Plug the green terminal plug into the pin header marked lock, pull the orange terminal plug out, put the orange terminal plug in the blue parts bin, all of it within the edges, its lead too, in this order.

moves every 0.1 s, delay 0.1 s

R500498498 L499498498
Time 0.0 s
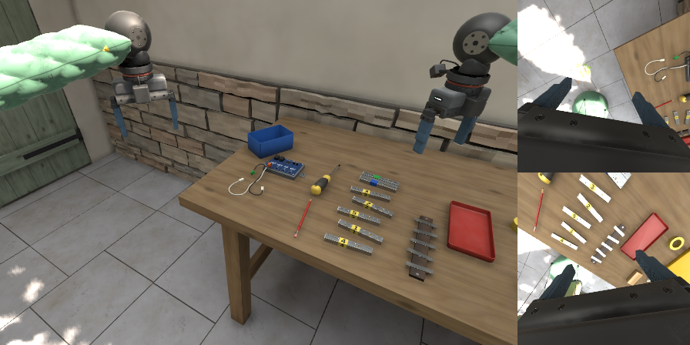C535 R602578390500600500593500536110e682519292 L434579410500600500593500536110e358547311

R500499498
R499500499500499502500
R498502501499498504500 L500499499
R496505502498496507500
R494508504497495510500e504531513
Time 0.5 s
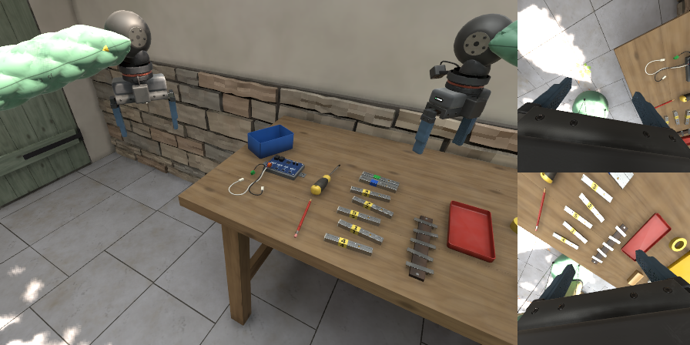C535 R602579391497600499593503537110e683520292 L434579410500600500593500536110e358547311

R492510506497493513500e504538515
R489511508496492515500e503541518
R485511509497491517500e501542520
R481511511498490519500e499546523
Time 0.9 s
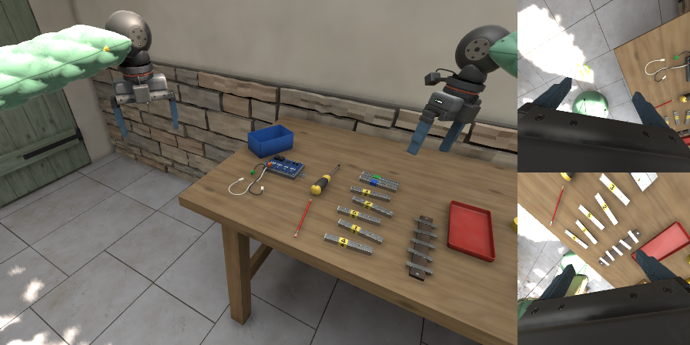C535 R598584394480598492587522545110e684530295 L434579410500600500593500536110e358547311

R478511514499488521500e498549524
R475510516500488521500e495548527
R472508517500488521500
R470505518501489521500
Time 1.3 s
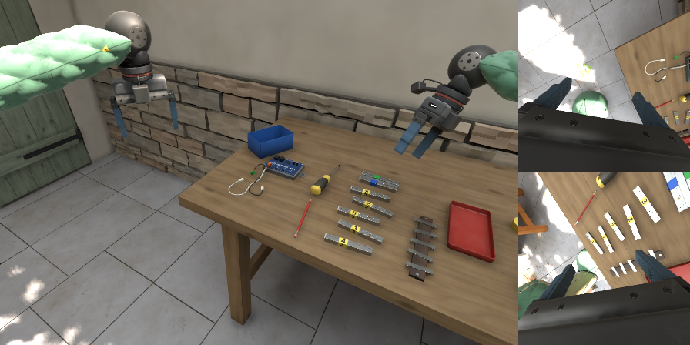C535 R589589400454587484568546557110e684546302 L434579410500600500593500536110e358547310

R469503518502489521500
R469501517503490519500e486536531
R470499517504491518500e484530530
R470496517504492517500e483526530
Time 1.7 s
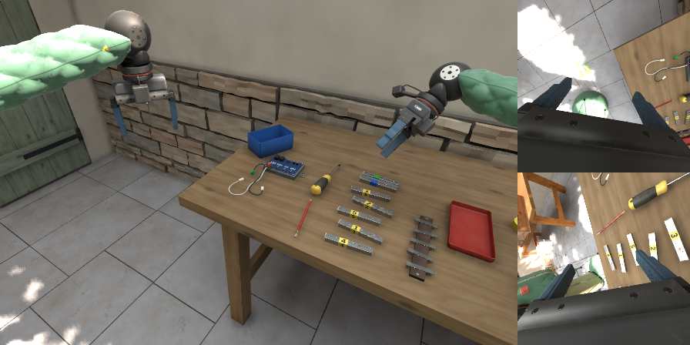C535 R577592407434572476543561567110e680560312 L434579409500600500593500536110e358547310

R474497514503494513500e483523528
R479497510503496510500e486518522
R484496507503497508500e488514518
R490497504502498505500e491511513
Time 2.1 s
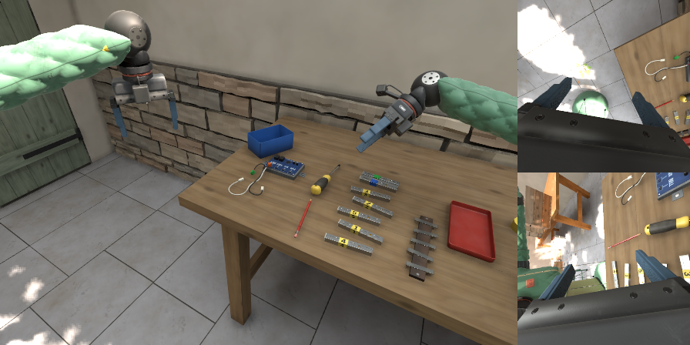C535 R566591413424558472523565573110e675567320 L434579409500600500593500536110e358547310

R495497501501499503500e493508510
hold
hold
R500498499
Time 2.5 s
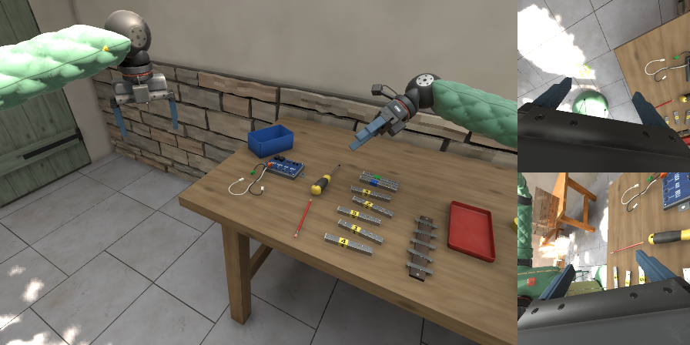C535 R564590415421554471518565574110e673569322 L434579409500600500593500536110e358547310

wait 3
R499497497
hold
R500497498
hold
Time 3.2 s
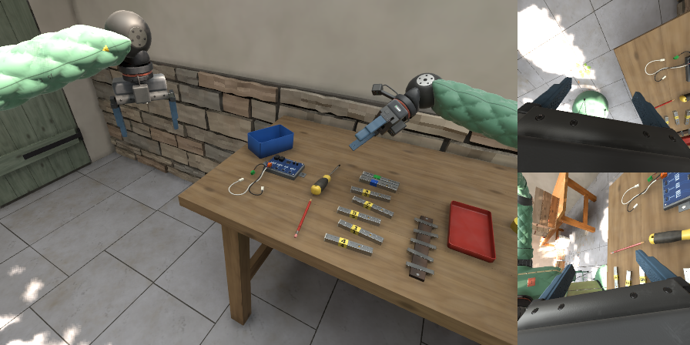C535 R564590415421554471518565574110e673569322 L434579409500600500593500536110e358547310

hold
R498499500500500500460 L505503503501501500460
R496500501500500500460 L512508509501503500460
R494501503500500500460 L521515516501506500460
R493501504500500500460 L528519521501507500460
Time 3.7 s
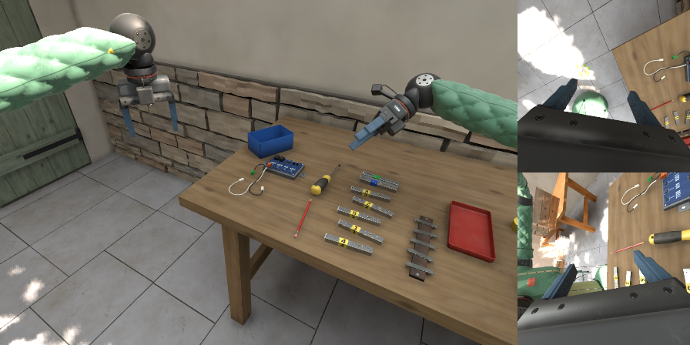C535 R563590415421554471518565574092e673569323 L437581411500600500594500534081e360548312

R492501505500500500460 L533523524502508500460
R492502506500500500468 L534524525502509500460
R489502507 L535525526502509500466
R488503508 L535525527502509500500
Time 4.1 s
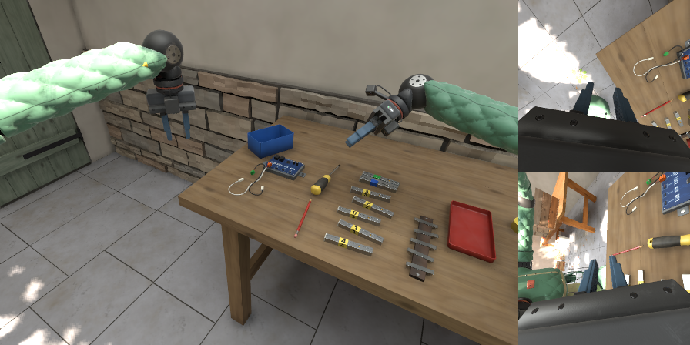C535 R560592417421554471518565574019e670572326 L449591421500600502597500523029e372551321

R487503509 L535524526503509500500
R486504509 L536525526503509500500
R486504510 L535525526503509500500
R486504510 L534524526502508500500
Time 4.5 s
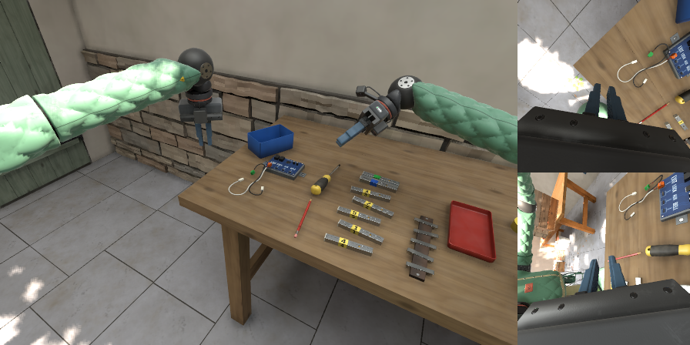C535 R555594422421554471517565574020e666576331 L464602433500600504599499510014e388556329

R486504509 L535524527502509500500
R488504508 L535524526503509500500
R489503508 L536525526503509500500
R490502507 L534523526503508500500
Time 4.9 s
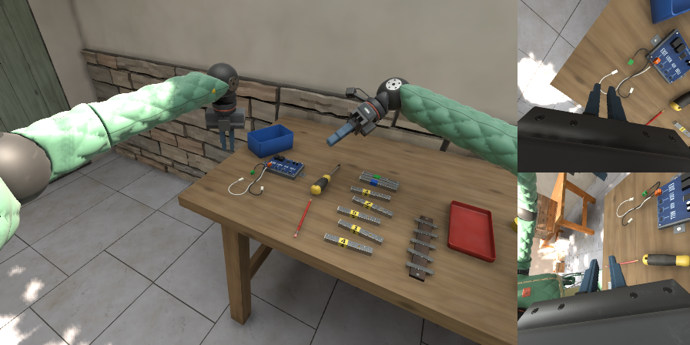C535 R548597426421554471517565574020e660581337 L481615447501600506600500496014e412562338

R491501505e488507512 L534524525502508500500
R492501504e489505511 L531526524502508500500
R493501503 L523530517502506500500
R494500503 L513530511502503500500
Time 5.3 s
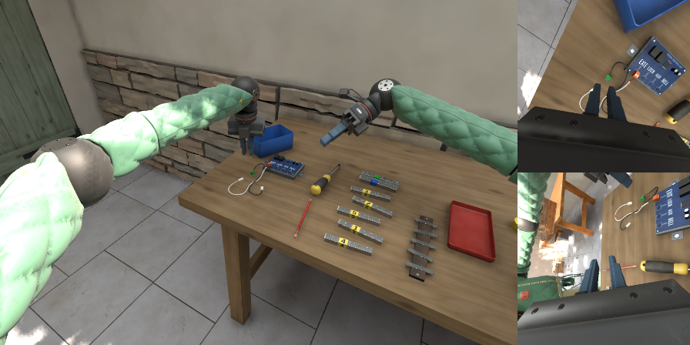C535 R545598429421554471517565574020e658582339 L493625457501600508599500485014e429565341

R496499502 L503524505
R497498501 L500515500
L499506498
hold
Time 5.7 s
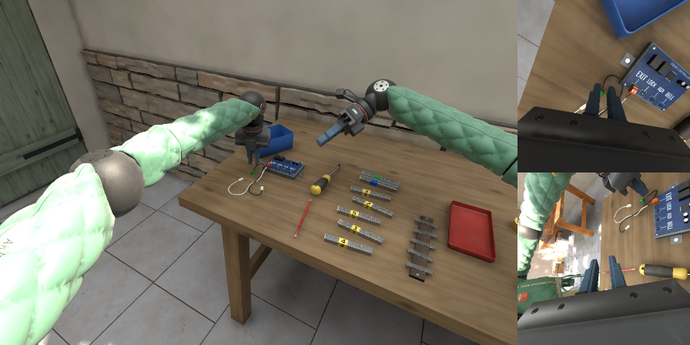C535 R543599430421554471517565574020e656583340 L496636460502600509599500483014e438571341

hold
hold
hold
L499498498
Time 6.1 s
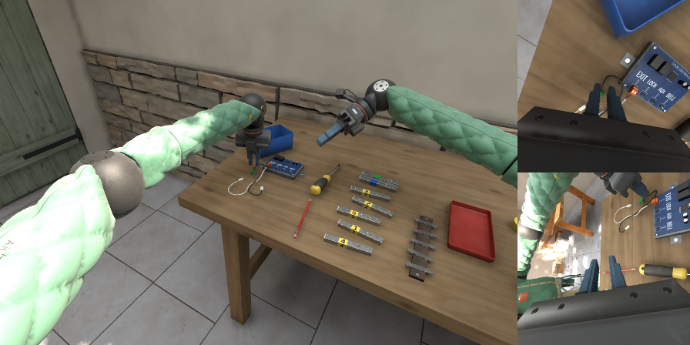C535 R543599430421554471518565574020e656583340 L496637460502600509599500483014e438571341

hold
hold
R499498499
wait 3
R499498498 L499500498498500496500
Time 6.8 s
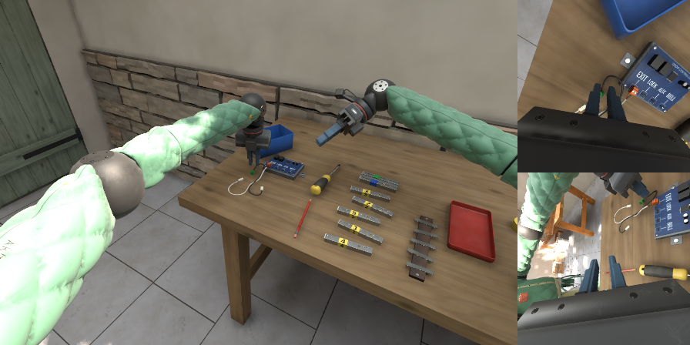C535 R543599430421554471518565574020e656583341 L496637460502600509599500483014e438571341

L499503497496500492500
L498506497496500492500
L498506497497500494500
L499506498498500497500
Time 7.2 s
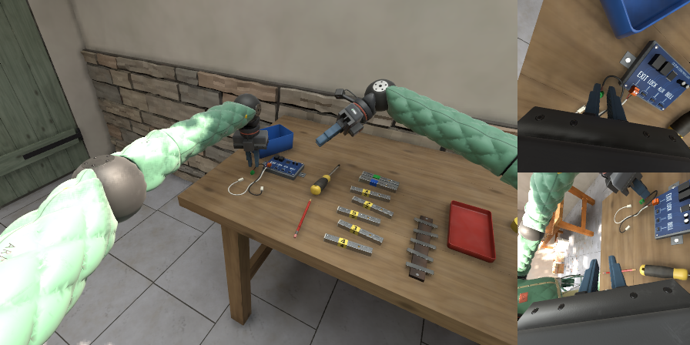C535 R543599430421554471518565574020e656583341 L496639460510599505598491483014e438573341

L500506498
L500506498
L498506498
hold
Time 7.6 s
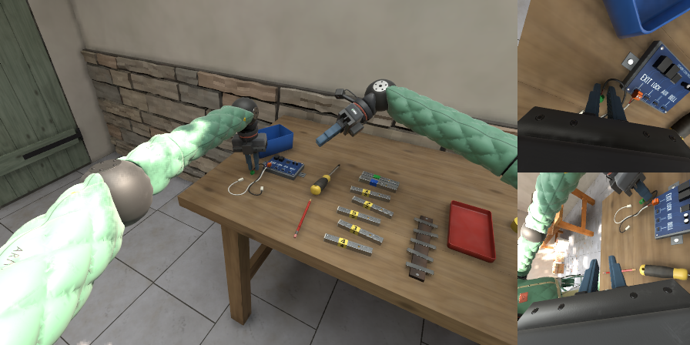C535 R543599430421554471518565574020e656583341 L496642461512599503598488483014e441575341

hold
L499498497500500500487
L499498497
hold
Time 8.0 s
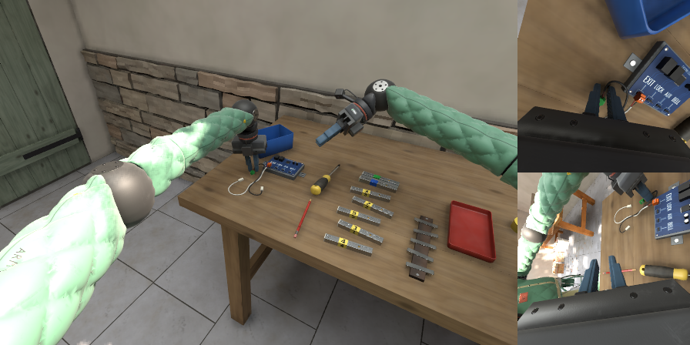C535 R543599430421554471518565574020e656583341 L496643461512599503598488483014e442576341

hold
hold
hold
R499498499500502499500 L499489497501499499500
